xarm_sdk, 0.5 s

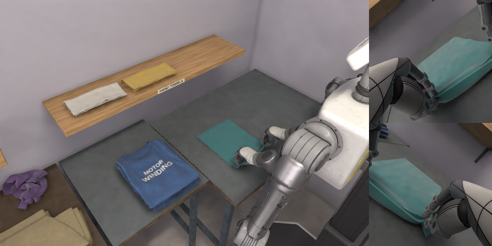R 390 -135 42, 24 3 -97, 97 8 24, 0, tips 19 50 132, 26 64 136, 6 54 133, -11 55 131. L 390 50 39, 25 -3 -97, -96 9 -25, 0, tips 18 -45 132, 24 -61 135, 6 -61 134, -12 -57 132. Base. Camera -128 865 1139, 57 -48 -67, -64 -77 0
right.set_servo_cartesian([389.8, -134.7, 42.4, 165.9, -0.3, 94.7])
right.set_gripper_position(0)
right.move_thumb(18.7, 50.3, 132.2)
right.move_index(26.3, 64.3, 136.2)
right.move_middle(5.8, 54.5, 133.2)
right.move_ring(-11.2, 55.3, 131.0)
left.set_servo_cartesian([390.1, 50.2, 39.1, -165.3, -0.3, -95.2])
left.set_gripper_position(0)
left.move_thumb(17.8, -44.9, 132.3)
left.move_index(24.2, -60.7, 134.7)
left.move_middle(6.0, -60.7, 134.1)
left.move_ring(-11.8, -56.6, 131.5)
base.move(0.0, 0.0, 0.0)

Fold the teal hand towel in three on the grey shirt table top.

right.set_servo_cartesian([405.5, -131.4, 78.5, 170.3, -0.2, 94.6])
right.move_thumb(19.7, 66.3, 125.3)
right.move_index(22.7, 47.9, 130.2)
right.move_middle(5.7, 52.6, 132.4)
right.move_ring(-11.2, 54.3, 131.0)
left.set_servo_cartesian([404.6, 52.3, 74.4, -169.9, -0.1, -95.2])
left.move_thumb(18.8, -60.9, 125.3)
left.move_index(22.6, -49.8, 130.6)
left.move_middle(5.9, -56.7, 132.6)
left.move_ring(-11.8, -56.6, 131.6)
base.move(0.0, -0.2, 0.0)
